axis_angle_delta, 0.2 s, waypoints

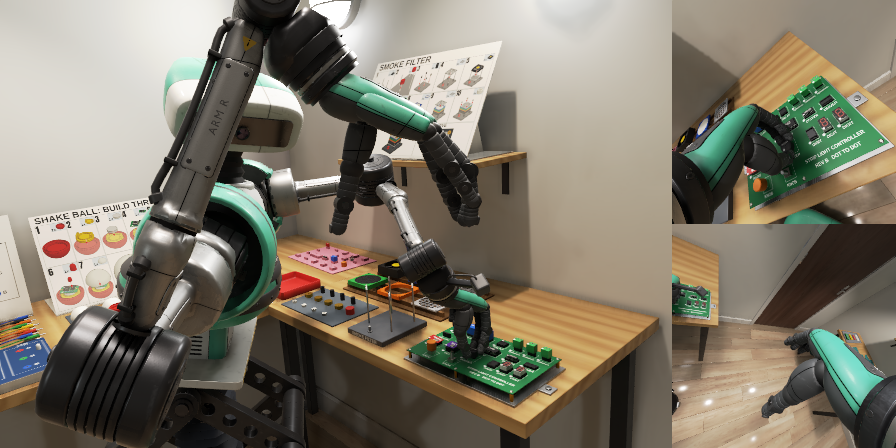R 297 -434 384, 0 -1 -100, 100 0 0, 96, tips 15 -12 123, 21 106 124, 4 106 125, -13 107 122, -28 104 102. L 482 -56 40, 1 0 -100, -82 -58 -1, 12, tips 15 -33 124, 24 -59 125, 5 -60 125, -10 -43 56, -22 -42 51. Base. Camera 216 -901 486, 4 98 -21, 99 -6 -9

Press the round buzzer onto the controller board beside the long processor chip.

right position: 0.2 0.0 0.0; rotation: 0.04 1.00 0.02 0.1
left position: 0.0 0.0 0.0; rotation: 0.34 0.94 -0.08 0.6; gripper: 0.0; thumb: 0.0 -0.1 0.0; index: 0.1 0.0 0.0; middle: -0.1 0.0 0.0; ring: 0.0 0.0 0.1; little: 0.0 0.0 0.0
base: 0.0 0.0 0.0
